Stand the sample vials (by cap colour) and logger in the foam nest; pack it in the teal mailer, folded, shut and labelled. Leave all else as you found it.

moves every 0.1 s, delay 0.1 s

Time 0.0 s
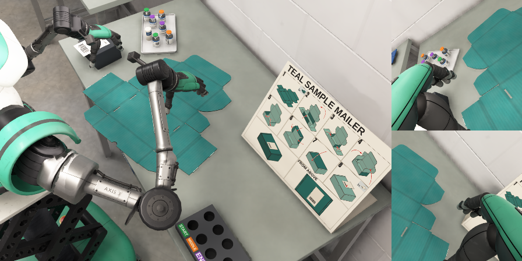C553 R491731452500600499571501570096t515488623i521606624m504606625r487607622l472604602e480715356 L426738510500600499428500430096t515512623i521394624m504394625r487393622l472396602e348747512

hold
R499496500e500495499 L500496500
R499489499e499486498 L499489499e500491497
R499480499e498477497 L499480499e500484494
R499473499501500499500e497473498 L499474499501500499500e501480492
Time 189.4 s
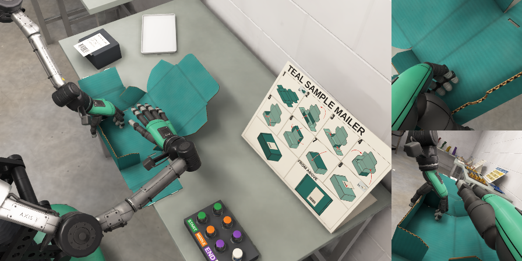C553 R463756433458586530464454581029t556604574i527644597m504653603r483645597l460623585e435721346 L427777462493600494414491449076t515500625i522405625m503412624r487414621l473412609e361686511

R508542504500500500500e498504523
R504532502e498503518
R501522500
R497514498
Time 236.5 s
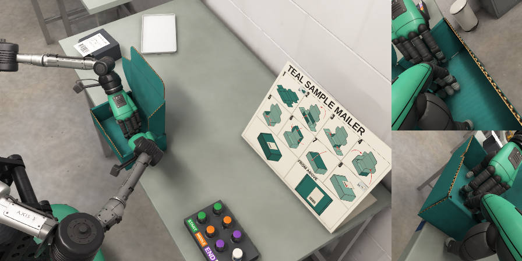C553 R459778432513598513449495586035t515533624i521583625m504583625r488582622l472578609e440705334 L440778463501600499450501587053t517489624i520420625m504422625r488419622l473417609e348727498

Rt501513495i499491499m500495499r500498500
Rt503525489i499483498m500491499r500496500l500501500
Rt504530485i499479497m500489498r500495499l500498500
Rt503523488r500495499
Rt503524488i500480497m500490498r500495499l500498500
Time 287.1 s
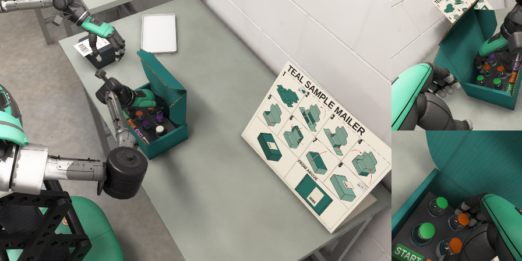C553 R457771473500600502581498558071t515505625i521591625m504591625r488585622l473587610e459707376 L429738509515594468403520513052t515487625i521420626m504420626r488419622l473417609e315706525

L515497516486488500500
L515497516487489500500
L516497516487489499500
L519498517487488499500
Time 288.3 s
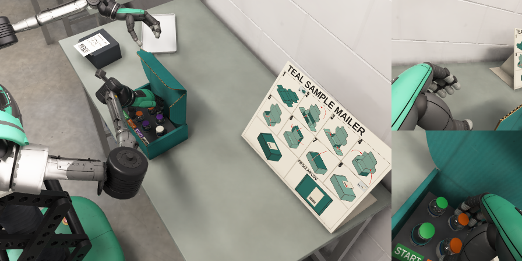C553 R458771473500600502581498558071t515505625i521591625m504591625r488585622l473587610e459707376 L462737530545559434412517455052t515487625i521420626m504420626r488419622l473417609e341723519

L514512476495498505500e506501498
L505511474498501504500e499500500
L498507477499503502500
L490503481500505500500
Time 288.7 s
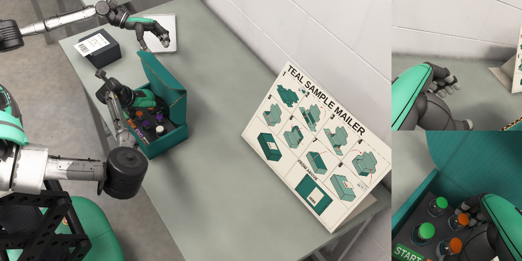C553 R458771473500600502581498558071t515505625i521591625m504591625r488585622l473587610e459707376 L468742522545556430413509451052t515487625i521420626m504420626r488419622l473417609e345724518

L484499484501506499500
L482497486502507498500
Rl499500500 L483498484501507497500t500500499
L486499482500506497500
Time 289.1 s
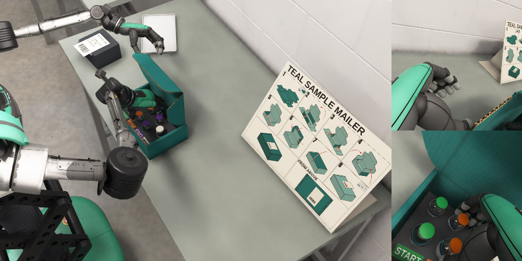C553 R458771473500600502581498558071t515505625i521591625m504591625r488585622l473587610e459707376 L462742515540557428410510458051t515486625i521420626m504420626r488419622l473417609e339725518

Rl499501500 L489501479499505497500
L492502477497505498500t501503500
L495503476494504499500t502505501
Ri498474498l500501500 L501504476490502501500t503506501
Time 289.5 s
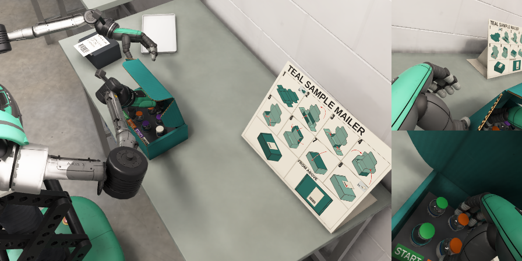C553 R457771473500600502581498558071t515505625i521591625m504591625r488585622l473587610e459707376 L457742507537554424407514465048t513483624i521420626m504420626r488419622l473417609e334726516

L505505477488501503500t504506501
L505503485491501502500t505506501
L503501494t504505500
Lt503502500
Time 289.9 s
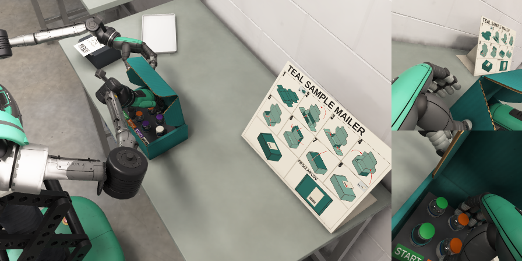C553 R457771473500600502581498558071t515505625i521591625m504591625r488585622l473587610e459707376 L457743499533544417406507466053t515488625i521420626m504420626r488419622l473417609e335729513

hold
L501500499t501499500i500502500m500503500r500502500l500502500
L503501497497495500500t499492500i500508500m500508500r500508500l500507500
L506501494493489499500t499488500i500512500m500512500r500512500l500512500
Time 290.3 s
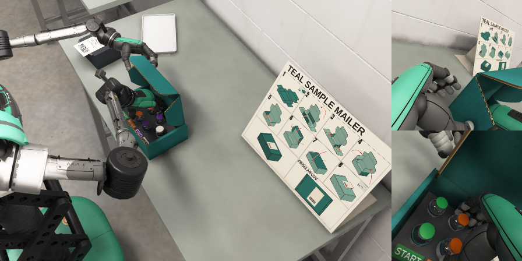C553 R457771473500600502581498558071t515505625i521591625m504591625r488585622l473587610e459707376 L457743498533544416406507466055t516490624i521420626m504421626r488420622l473417609e336730513

L507502493491486498500t499488500i500513500m500513500r500512500l500511500
L507501493491486498500t500488500i500506500m500506500r500505500
L507501493492486498500t500488500i500499500m500500499r500505500l500505500
L507501493493486498500t501493499i500505499m500503499r500507500l500507500e492501498
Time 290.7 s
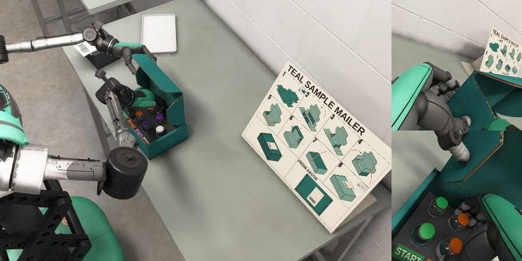C553 R457771473500600502581498558071t515505625i521591625m504591625r488585622l473587610e459707376 L460743496549534419414504450033t514481625i521433626m504433626r488433622l473430609e332732510

L506501494495489499500t501497498i500507498
L505500495496492499500t501494498i500509498m500507499r500502499l500507500
L505499495498494499500t502492498i500505499r500502499
L504499495499496500500t503491498i500503500l500501500
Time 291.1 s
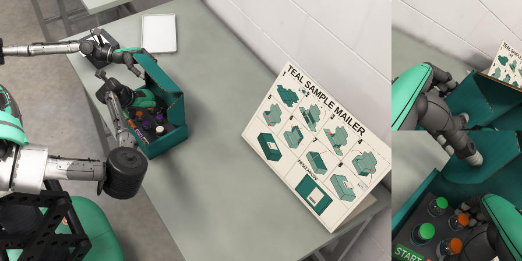C553 R457771473500600502581498558071t515505624i521591625m504591625r488585622l473587610e459707376 L463743495562526426423500436024t514476624i521438624m504437625r488437622l472437609e330733509

Lt503492498i500502500m500502500l501503499e501502498
Lt502493499i500503500m500503500r500501500
L501500499t502493499i500504499m500504499
L501500499t501492499i500505499m501505499r500501500
